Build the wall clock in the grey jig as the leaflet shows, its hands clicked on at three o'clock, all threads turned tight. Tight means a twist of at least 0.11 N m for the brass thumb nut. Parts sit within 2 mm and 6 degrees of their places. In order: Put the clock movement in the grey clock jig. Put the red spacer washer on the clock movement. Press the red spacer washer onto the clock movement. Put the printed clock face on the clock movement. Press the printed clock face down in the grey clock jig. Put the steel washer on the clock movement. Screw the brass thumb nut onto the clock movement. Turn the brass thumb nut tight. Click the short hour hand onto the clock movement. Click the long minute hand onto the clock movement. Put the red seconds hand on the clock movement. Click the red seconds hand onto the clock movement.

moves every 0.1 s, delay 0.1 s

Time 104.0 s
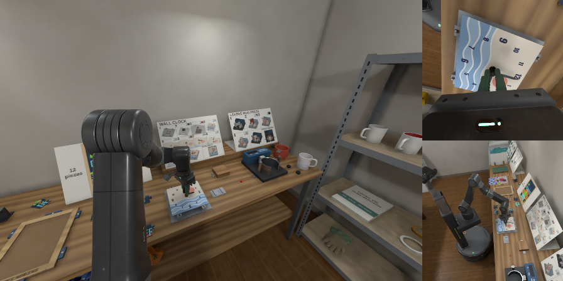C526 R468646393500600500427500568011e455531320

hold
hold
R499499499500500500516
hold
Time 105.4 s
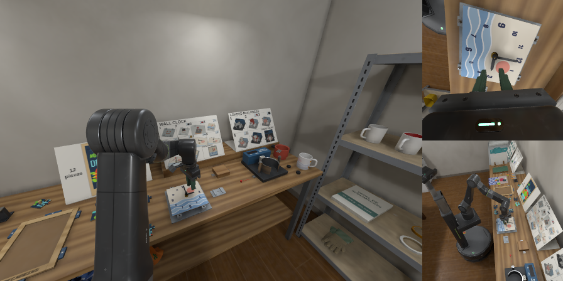C526 R477638397500600500437500578027e459531320

R556505526500536500500
R556505526500539500500
R557505526501540499500
R557506526501540499500
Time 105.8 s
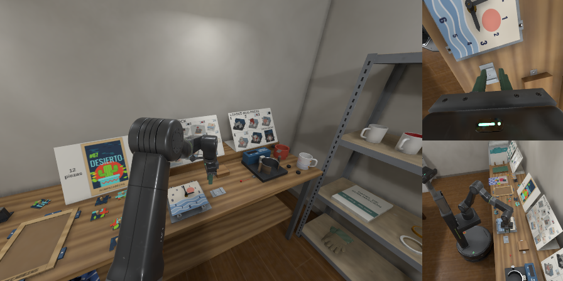C526 R501640409499600499486500599027e470540332

R557506526500539500500
R556506526500537500500
R554505525500533499500
R550504523500528499500
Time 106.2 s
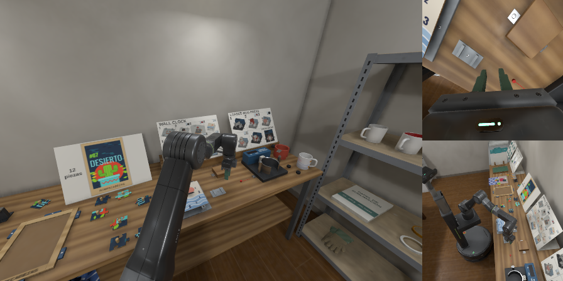C526 R524643419499600500538501593027e484555344

R539503518501520500500
R526502512501512500500
R512500505
R503500501
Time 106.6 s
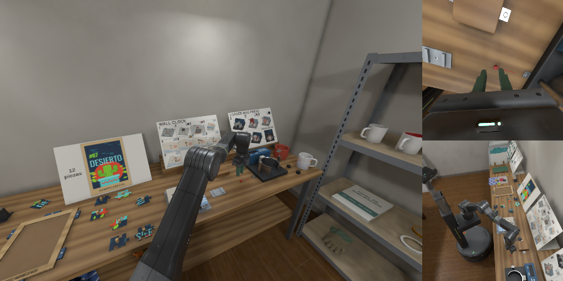C526 R543645428499600500569501572027e494572352

hold
hold
R500508498
R502517497500501499500
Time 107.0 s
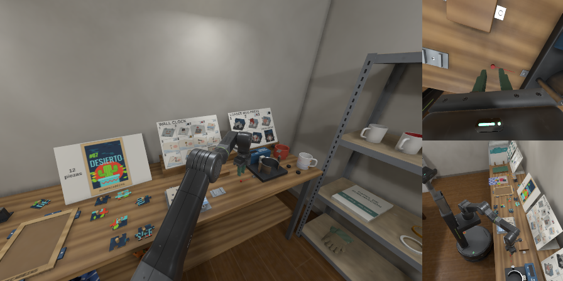C526 R545645429500600500571500571027e494573352

R503524496
R502525497500501500500
R501520498
R500512499
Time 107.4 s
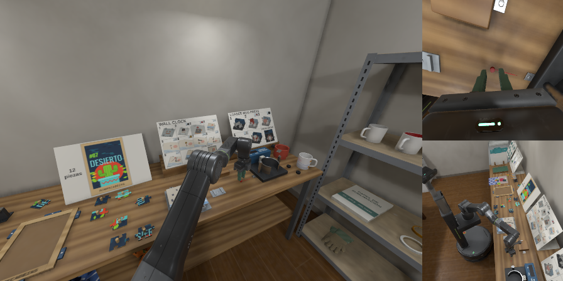C526 R546654428500600500571500570027e495575353

R499505498
hold
hold
R500499500
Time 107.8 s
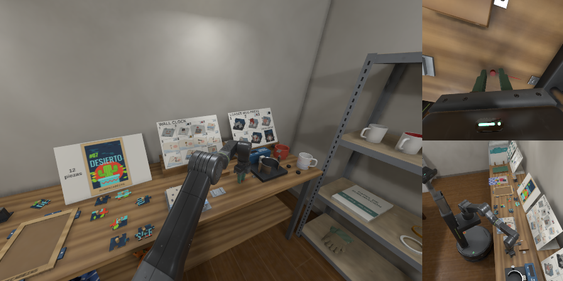C526 R546658428500600500572500570027e496576353

hold
hold
R499499499500500500473
hold
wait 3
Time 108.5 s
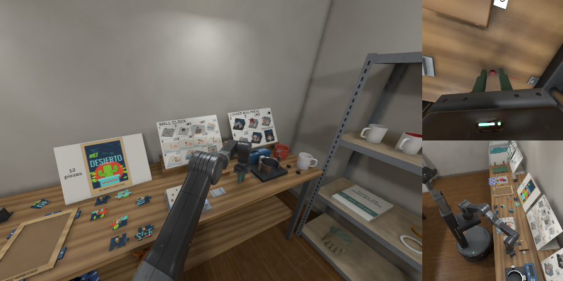C526 R546658428500600500572500570027e496576353

hold
hold
hold
R500489499
R499476499
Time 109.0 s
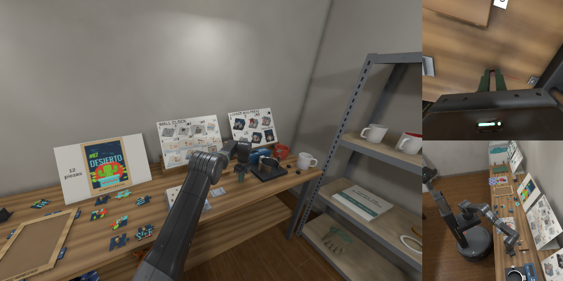C526 R546658428500600500572500570011e496576353

R497459497
R491451495501502500500
R472462487500515500500
R453481479500530500500
